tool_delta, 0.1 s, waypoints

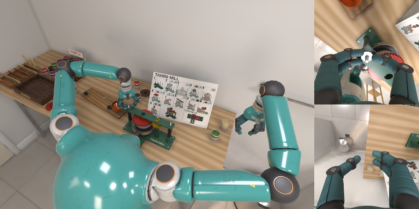R 407 614 452, 1 100 0, -95 0 31, 27, tips 0 -23 146, 12 21 146, -12 22 147. L -149 750 711, 1 100 -1, 95 -1 31, 17, tips 0 19 130, 12 -13 130, -12 -16 131. Base. Camera 926, 2 71 70, 100 -3 0

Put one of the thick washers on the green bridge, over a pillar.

R500501500500499499501t500500500i500500500m500500500 L500500501500500500485t500497498i500501500m500505498 B500500500
